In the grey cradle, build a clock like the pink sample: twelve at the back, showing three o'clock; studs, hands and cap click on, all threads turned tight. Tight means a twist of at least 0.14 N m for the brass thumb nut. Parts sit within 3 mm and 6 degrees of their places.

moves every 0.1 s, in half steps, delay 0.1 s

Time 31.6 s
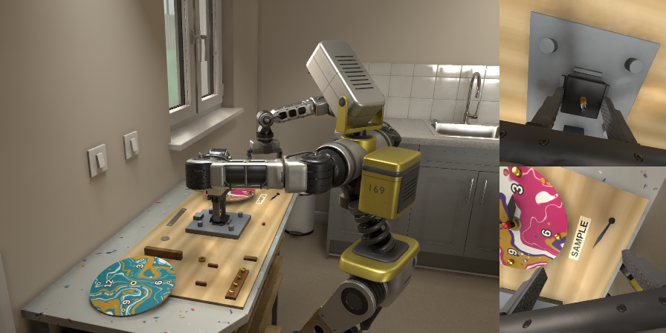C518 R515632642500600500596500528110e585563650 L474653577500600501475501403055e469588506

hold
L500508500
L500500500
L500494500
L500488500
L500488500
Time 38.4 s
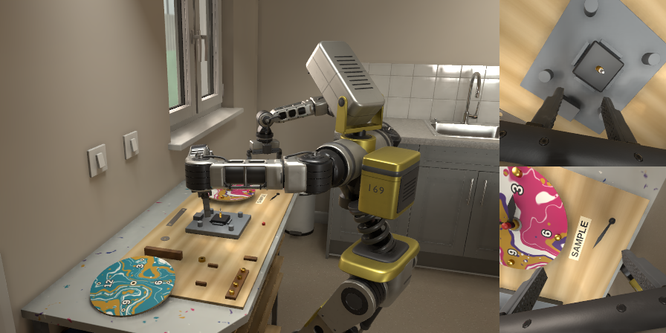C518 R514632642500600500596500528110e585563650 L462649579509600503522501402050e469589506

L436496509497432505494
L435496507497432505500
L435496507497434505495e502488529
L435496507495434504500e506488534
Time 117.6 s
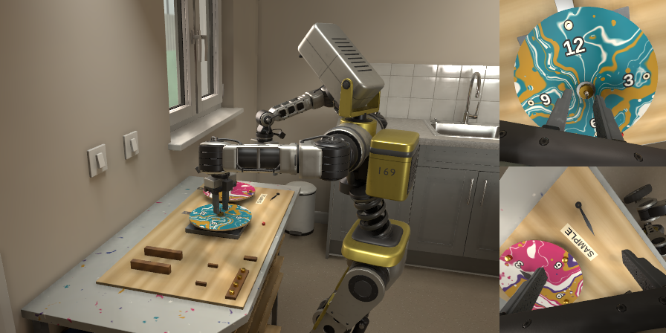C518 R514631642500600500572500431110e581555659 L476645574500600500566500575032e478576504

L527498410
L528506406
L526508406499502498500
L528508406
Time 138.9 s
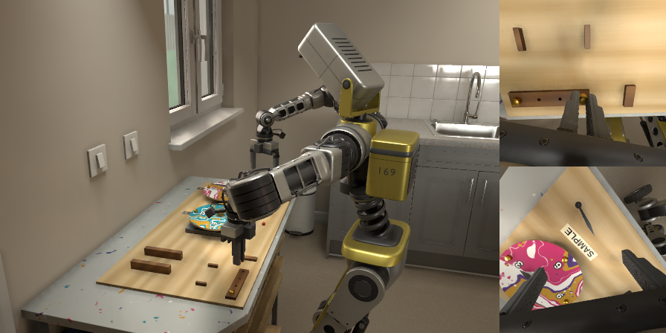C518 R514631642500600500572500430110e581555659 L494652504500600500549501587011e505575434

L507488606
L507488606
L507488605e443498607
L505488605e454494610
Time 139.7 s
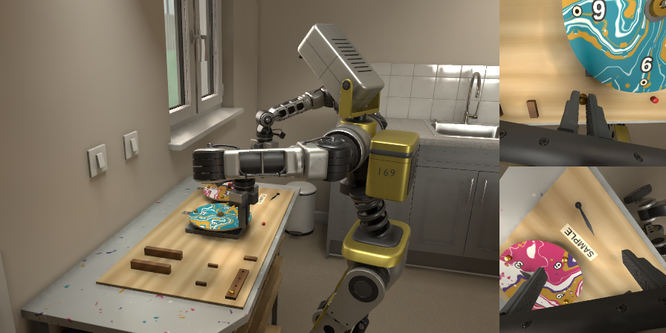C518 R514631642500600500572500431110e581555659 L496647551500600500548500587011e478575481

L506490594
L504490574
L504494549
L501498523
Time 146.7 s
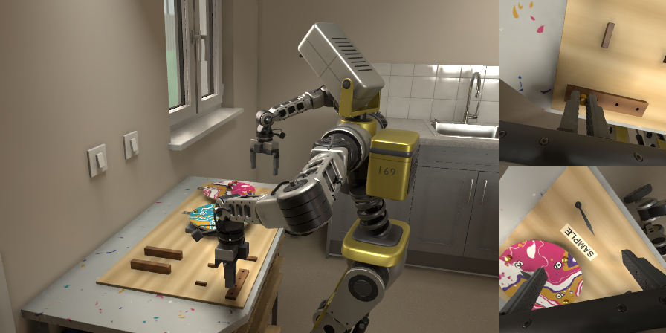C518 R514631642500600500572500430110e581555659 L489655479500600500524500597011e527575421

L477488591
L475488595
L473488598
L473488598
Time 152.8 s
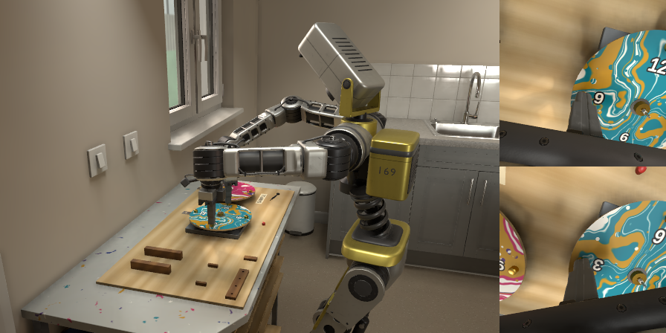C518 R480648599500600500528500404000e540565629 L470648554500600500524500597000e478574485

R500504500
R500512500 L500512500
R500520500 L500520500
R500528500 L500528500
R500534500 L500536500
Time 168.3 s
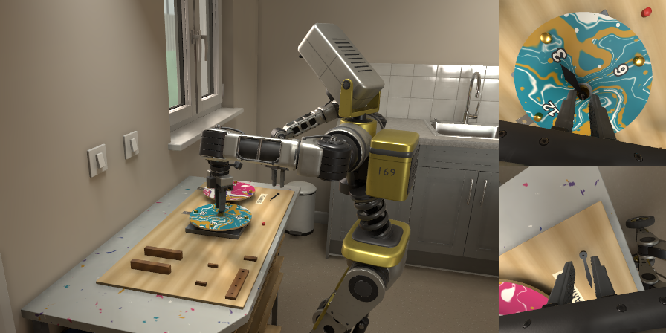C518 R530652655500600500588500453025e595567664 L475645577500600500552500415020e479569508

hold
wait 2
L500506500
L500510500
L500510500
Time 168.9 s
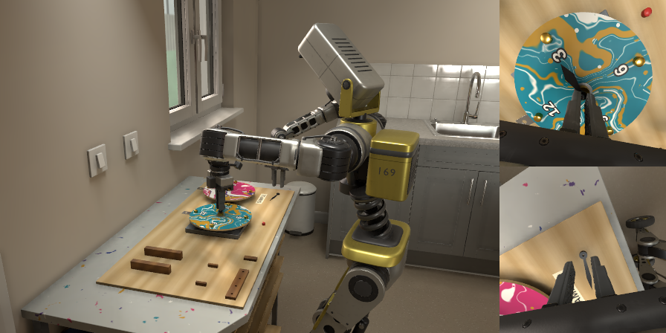C518 R530652655500600500588500453025e595567664 L475645577500600500552500415007e479569508

L500508500
hold
hold
L500510500
L500516500
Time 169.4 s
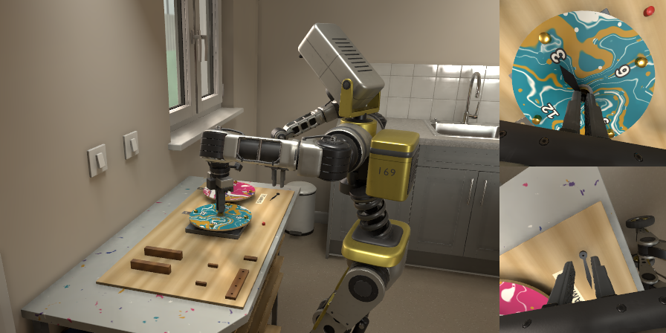C518 R530652655500600500588500453025e595567664 L475646577500600500552500415007e479570508

L500522500
L500530500
L500536500
L500540500
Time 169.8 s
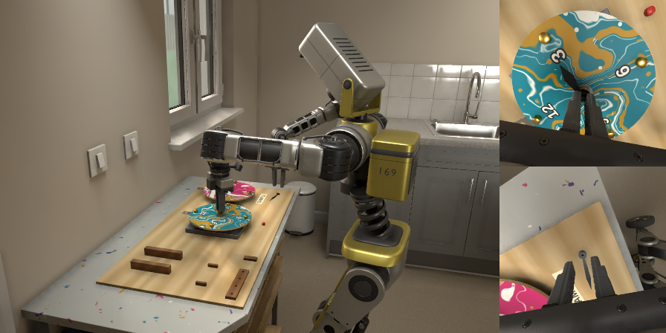C518 R530652655500600500588500453025e595567664 L475647577499600500552501415007e479570508

hold
L500540500
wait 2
L500522500
L500504500
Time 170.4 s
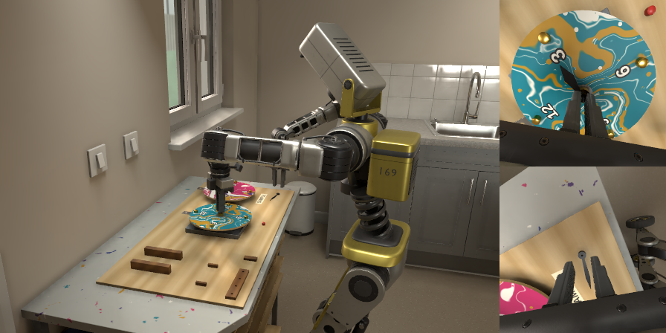C518 R531652655500600500588500453025e595567664 L475647577499600500552501415007e479571509

L500488500e500486500
L500476500
L500478500
hold
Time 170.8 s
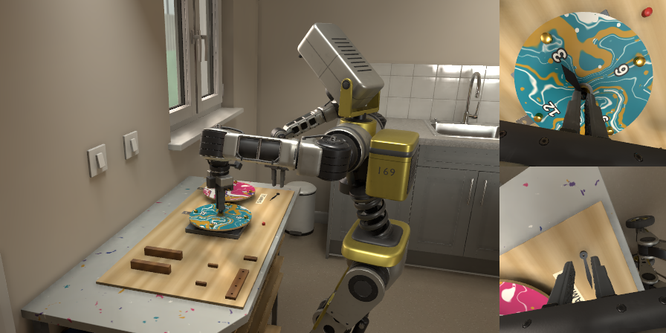C518 R530652655500600500588500453025e595567664 L475644577500600500552500415007e479568508

hold
hold
R500518500 L502486485500508500500
R501536498 L502472464500518500505
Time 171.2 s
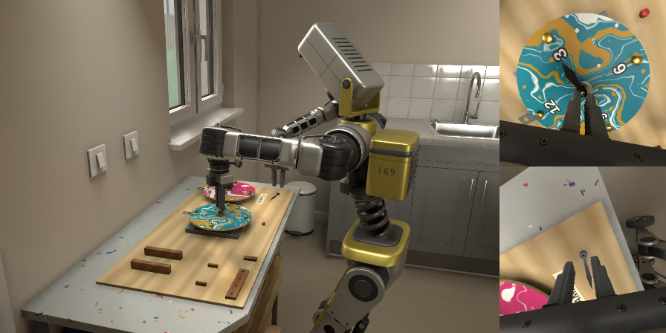C518 R530652655500600500588500453025e595567664 L475643577500600500552500415007e479568508

R501538498 L504474436500536500500
R500532500 L505482413500552500505
R500524500 L505486400499558498500
R500516500500500500475 L507488398499558498504e507488400
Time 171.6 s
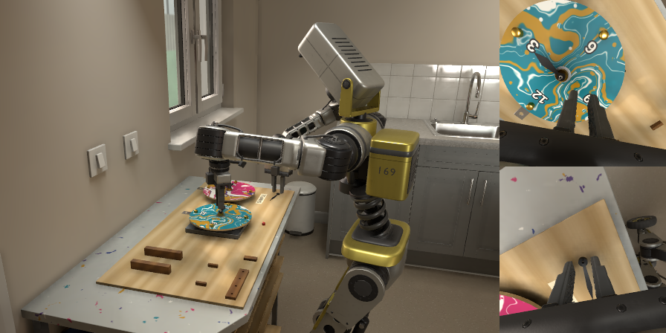C518 R530659655500600500588500453025e593570664 L476638564500600500529500404016e478564494

R500508500 L507490398500558500500e515488399
L507490398498558501504
R504504499 L506490396498558499500
L506488396498560499504
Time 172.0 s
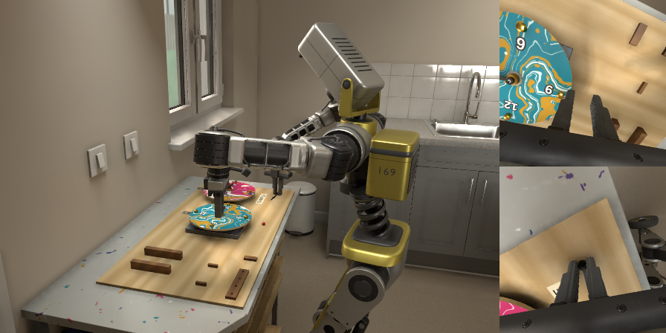C518 R530661655500600500588500453013e592571664 L477635541500600500484500401024e481563471

L507488398500560500500
L507490400500558500504
L505490400498556499500
L504490409498552501500
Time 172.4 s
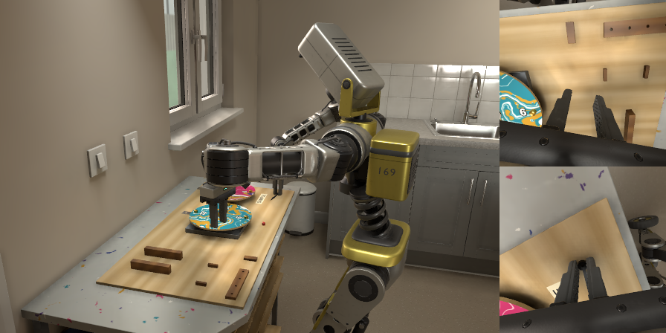C518 R530661655500600500588500453013e592571664 L479633518500600501443501418032e492565448

L504492430498542501500
L503496453498528499500
L499498477498514499500
L500498494500504500500
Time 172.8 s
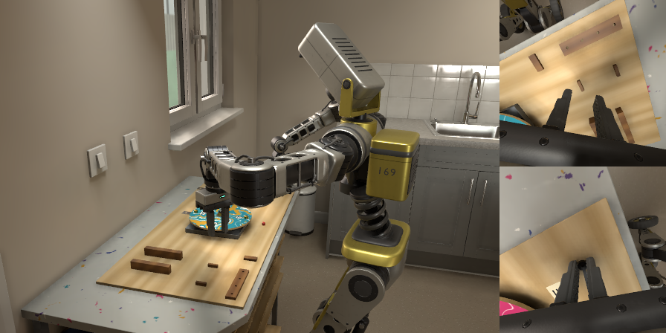C518 R530661655500600500588500453013e592571664 L480631502500600500420500440032e504569435

hold
hold
hold
hold
R492488488500506500500
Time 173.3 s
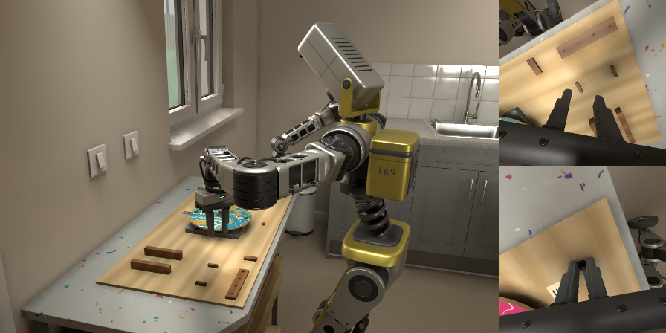C518 R530661655500600500588500453013e592571664 L480631501500600500419500441032e505570434

R481472472500512500500
R463466448500524500500
R449472428500538500500
R441476417500542500500
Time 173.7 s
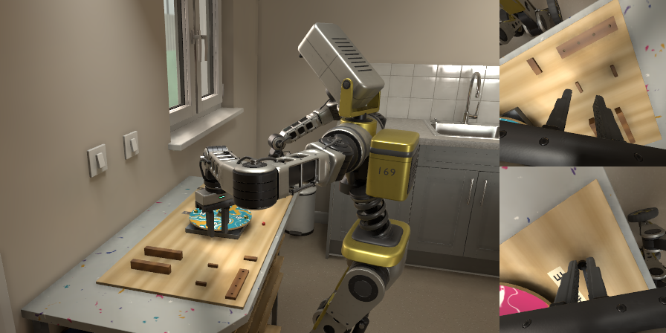C518 R526656649500600500583500444013e589569663 L480631502500600500419500441032e504570434

R441478417498542501500
R443478417498542501500
R441478417500542500500
R441478416500542500500
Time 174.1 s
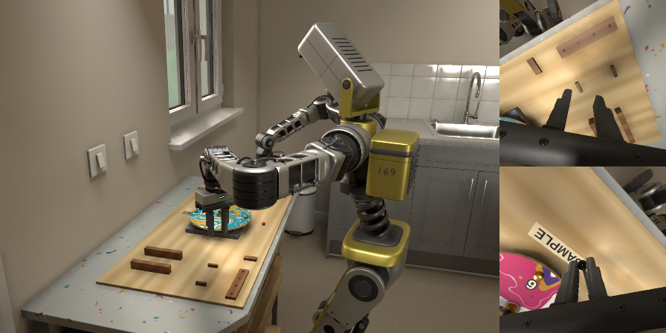C518 R513651630500600499561500421013e573568659 L480631502500600500419500441032e504570434

R441478416499542502500
R441478417499542502500e430488450
R441478417501542502500
R440476418501542502500
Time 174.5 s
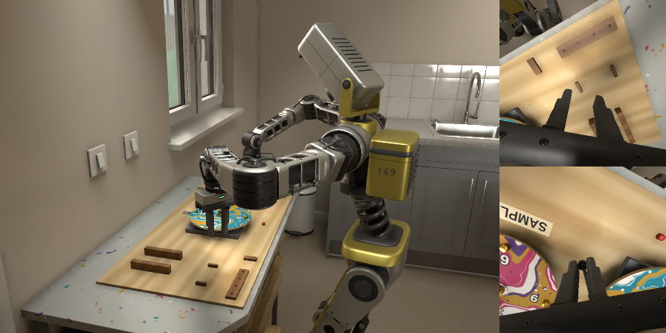C518 R500646612499600499533500406013e557566649 L480631502500600500419500441032e504570434

R440476418501542502500
R441478417498542501500
R441480417498542501500
R444482419501544502500
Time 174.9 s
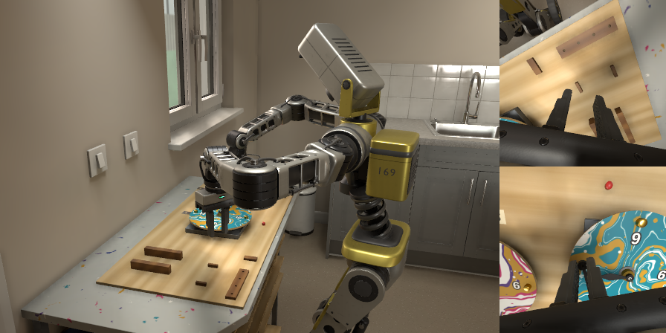C518 R487641594498600500501500400013e543565634 L480631502500600500419500441032e504570434

R448490426501542502500
R463506448501526502500
R479522473501510502500
R491518490
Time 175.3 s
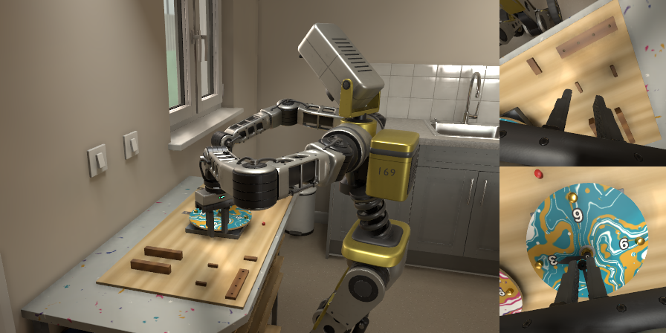C518 R476639578498600501473500404013e534567618 L480631501500600500419500441032e504570434

hold
R501500502500500500500
hold
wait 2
R501508502
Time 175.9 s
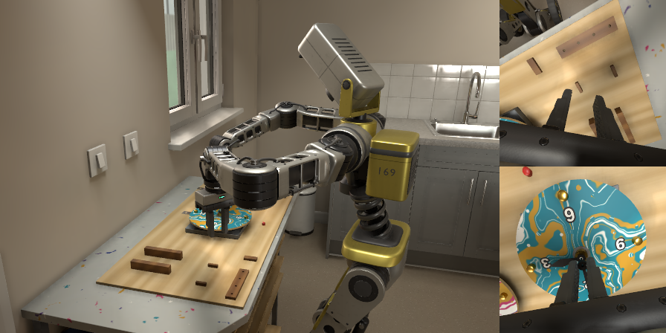C518 R475642577497600501472500404013e533568617 L480631502500600500419500441032e505570434

R501516504
R499516502
R498510501
R500506500
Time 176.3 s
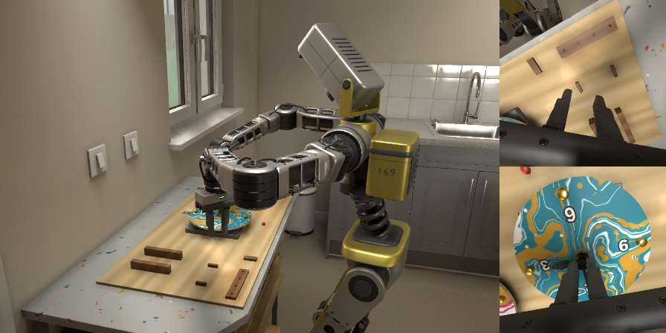C518 R475644577497600501472500404013e533570617 L480631502500600500419500441032e505570434

hold
hold
hold
R500506500
R500510500
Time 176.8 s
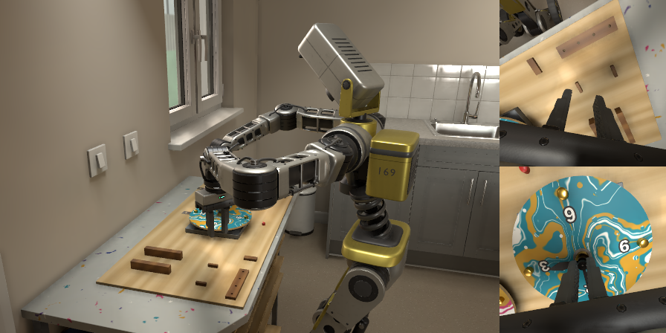C518 R475645577497600501472500404013e533570617 L480631501500600500419500441032e505570434

R500508500
hold
hold
R500502500500500500510
R500502500500500500507
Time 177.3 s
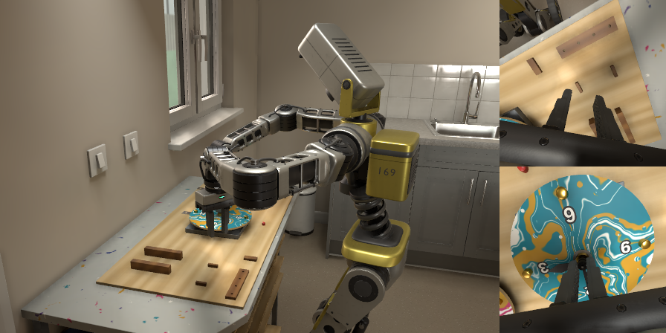C518 R475646577497600501472500404013e533571616 L480631502500600500419500441032e505570434

hold
hold
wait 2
R500492500499500498500
R502486499499500496500
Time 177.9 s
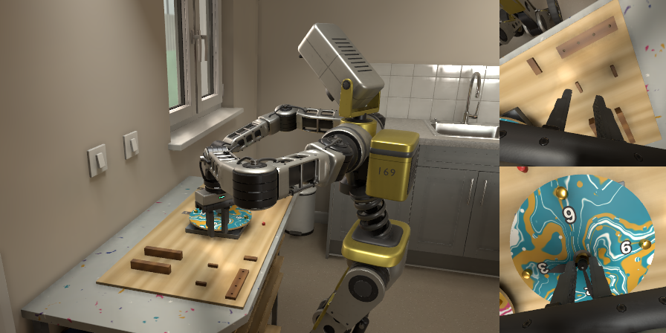C518 R475646577497600501472500404020e533571616 L480631502500600500419500441032e505570434

R501484498499500496500
R499488498
R500492500499498498500
hold
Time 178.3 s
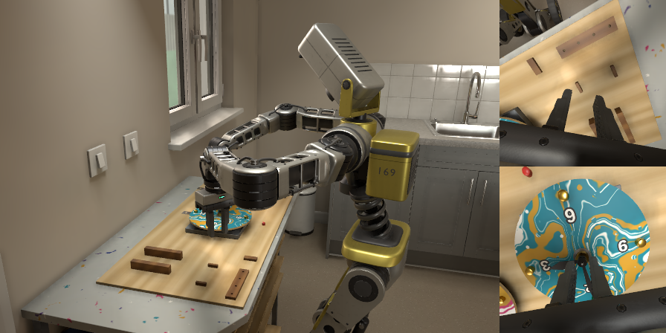C518 R475643577499600500472500404020e533570616 L480631502500600500419500441032e505570434

hold
R500502500500502500488
hold
R500500500500500500500
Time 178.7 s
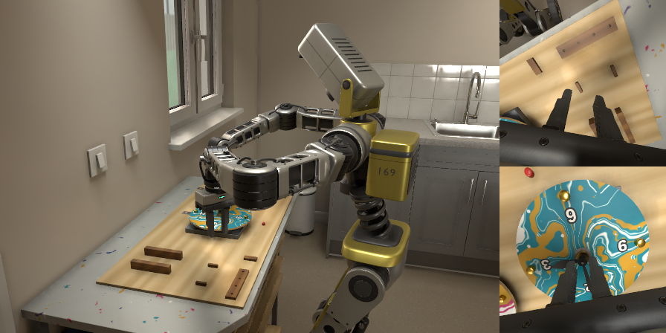C518 R475643577500600500472500404006e533570616 L480631502500600500419500441032e505570434

hold
R500500500
R500506500
R500510500
R500510500
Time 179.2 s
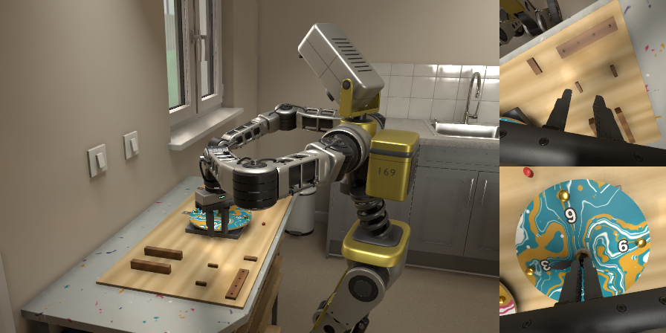C518 R475644577500600500472500404006e533570616 L480631502500600500419500441032e505570434

R500508500
hold
hold
R500512500
R500522500
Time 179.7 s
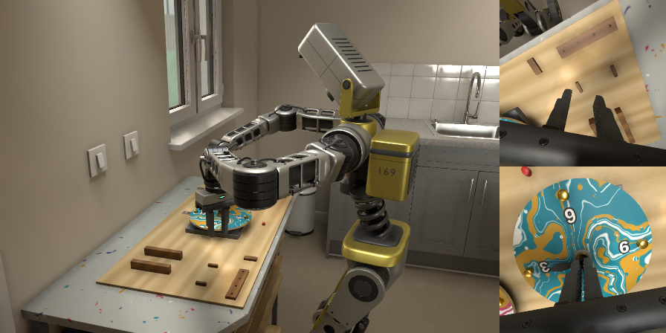C518 R475645577500600500472500404006e533571616 L480631502500600500419500441032e505570434

R500532500
R500538500
R500540500
hold
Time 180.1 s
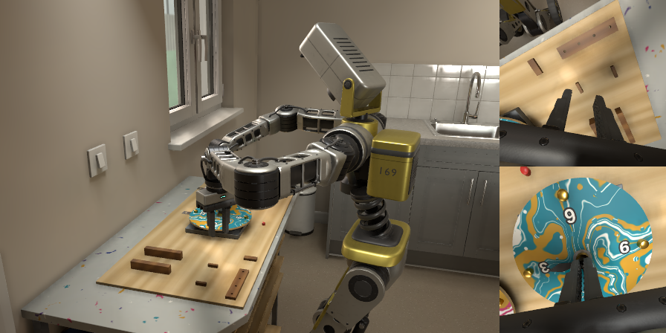C518 R475645577499600500472500404006e533571615 L480630501500600500419500441032e504570434

hold
R500524500
R500508500
R500496500
R500486500
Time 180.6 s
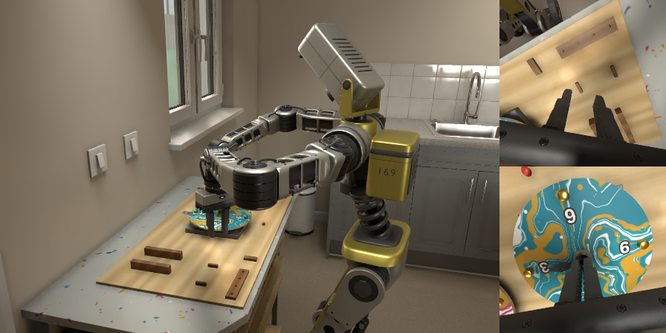C518 R475645577501600500472500404006e533571616 L480631501500600500419500441032e505570434

R500484500
hold
hold
L500502500
R504498499500500500503
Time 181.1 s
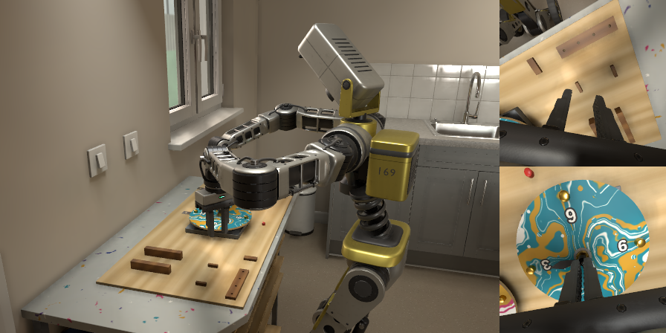C518 R475643577500600500472500404006e533570616 L480631502500600500419500441032e505570434

R519490501
R537484504500498500508
R564494506e522472546
R588510507500498500508e529474554
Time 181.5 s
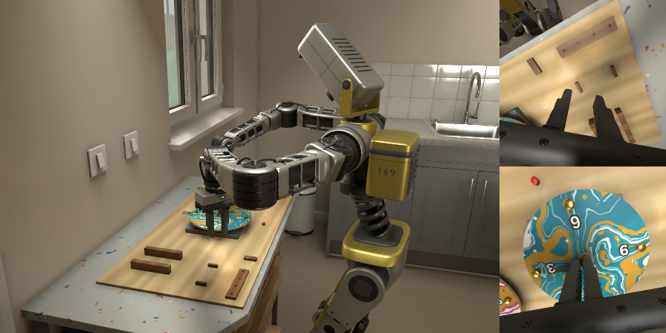C518 R479641577500600500473500404011e534567620 L480631501500600500419500441032e505570434

R599518510e534480557
R601522509499498498505e532488549
R595526509499496498500
R585528505
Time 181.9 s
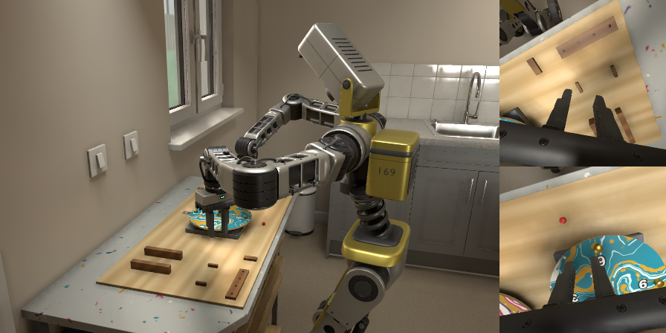C518 R500644579500600500474500403024e541563631 L480631502500600500419500441032e504570434

R559532503
R530532501
R511522501
hold
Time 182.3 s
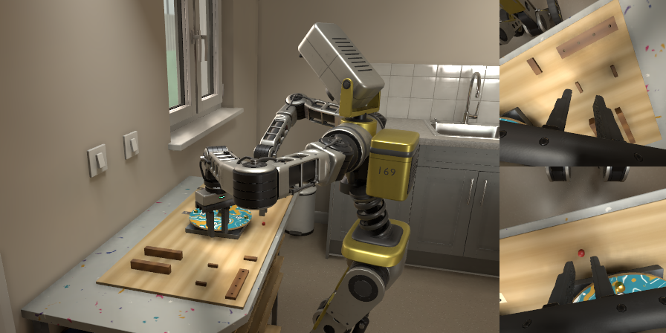C518 R513651580500600500475500403024e545564636 L480631502500600500419500441032e504570434

hold
hold
R500516500
R498534501
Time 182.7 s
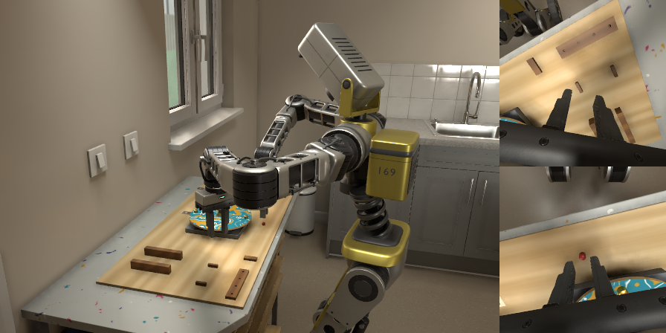C518 R513652580500600500475500403024e545565636 L480631502500600500419500441032e504570434

R498538501
R500532500
R500524500
R500516500
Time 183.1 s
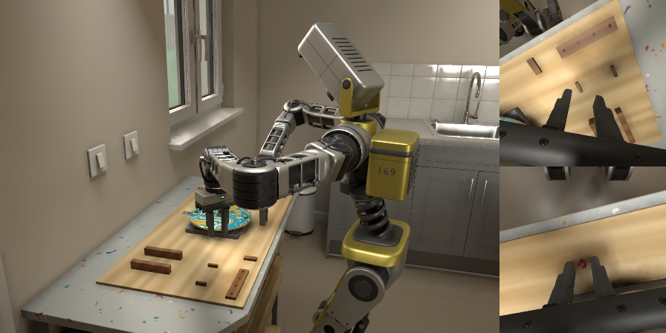C518 R513660580501600500475500403024e543569635 L480631502500600500419500441032e504570434

hold
hold
R500502500500500500476
hold
hold
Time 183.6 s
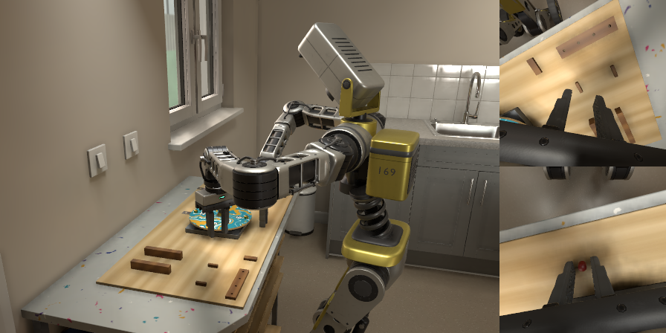C518 R513661580500600500475500403016e543570635 L480631502500600500419500441032e504570434

hold
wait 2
R500480500
R496456499
R480438498
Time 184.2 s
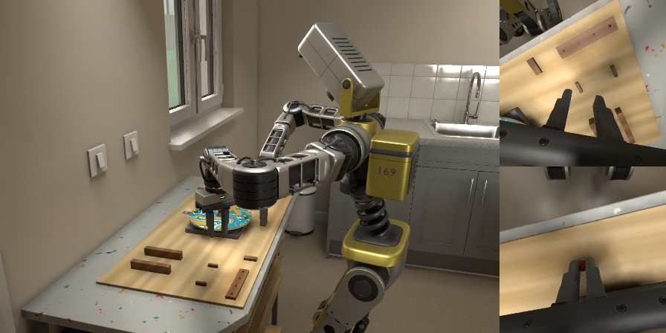C518 R513659580500600500475500403011e543569635 L480631502500600500419500441032e504570434

R461434497e497462489
R434446495
R414460493
R405468491
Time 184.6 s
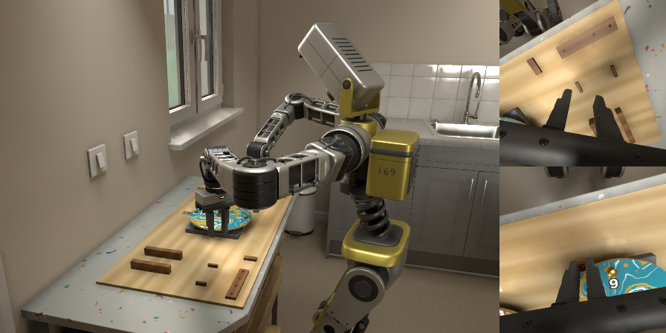C518 R504646580500600500475500403011e543563633 L480631502500600500419500441032e504570434

R403472492
R408476492
R415482495
R440502495
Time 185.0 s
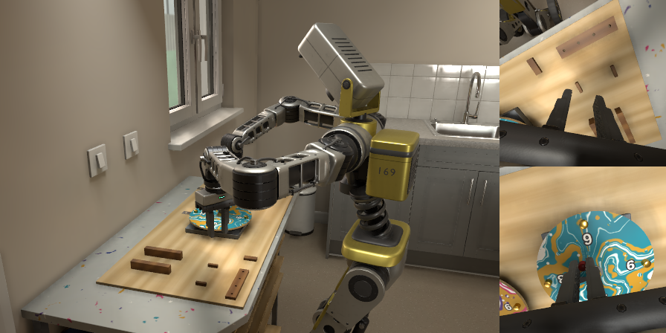C518 R484640578501600500476500403011e536565623 L480631502500600500419500441032e504570434

R466520498
R485516500
R496506501
hold
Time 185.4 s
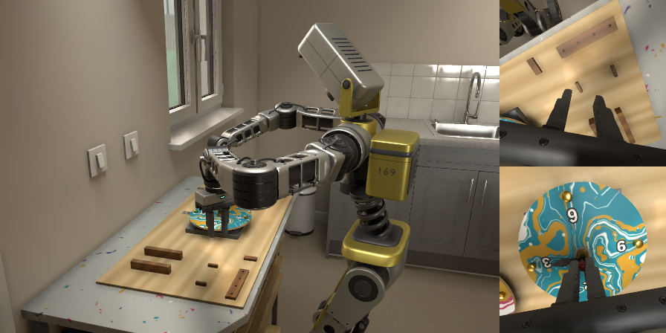C518 R475642577501600500476500403011e533569616 L480631502500600500419500441032e504570434

hold
R500508500
R500516500
R500518500
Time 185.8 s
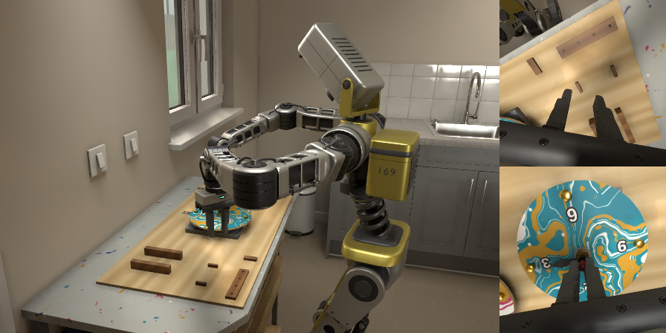C518 R475643577500600500475500403011e533569616 L480631502500600500419500441032e504570434

R500512500
R500508500
hold
hold
